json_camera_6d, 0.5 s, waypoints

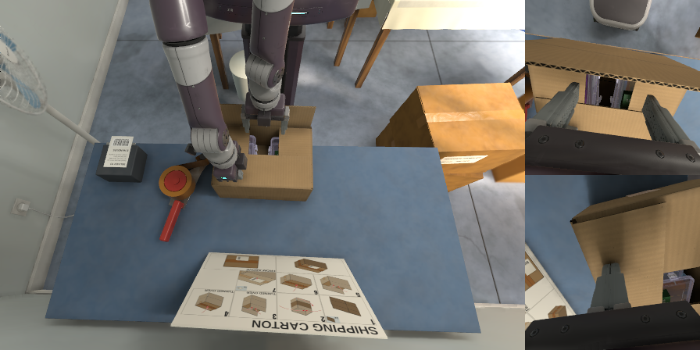R -72 -1 717, 16 35 92, 8 -94 34, 0. L 8 -135 711, 1 36 93, 100 6 -4, 92. Base. Camera 825, -2 -34 -94
{"right": {"position": [-0.072, -0.001, 0.717], "rotation": [-0.985, -0.023, 0.174, 0.082, -0.937, 0.339], "gripper": 0.000}, "left": {"position": [0.008, -0.135, 0.711], "rotation": [0.072, -0.932, 0.355, 0.997, 0.062, -0.039], "gripper": 0.092}, "base": [0.000, 0.000, 0.000]}

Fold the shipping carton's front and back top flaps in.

{"right": {"position": [-0.072, 0.004, 0.722], "rotation": [-0.984, -0.020, 0.176, 0.081, -0.935, 0.345], "gripper": 0.004}, "left": {"position": [0.038, -0.215, 0.671], "rotation": [0.061, -0.935, 0.350, 0.998, 0.050, -0.042], "gripper": 0.092}, "base": [0.000, 0.000, 0.000]}
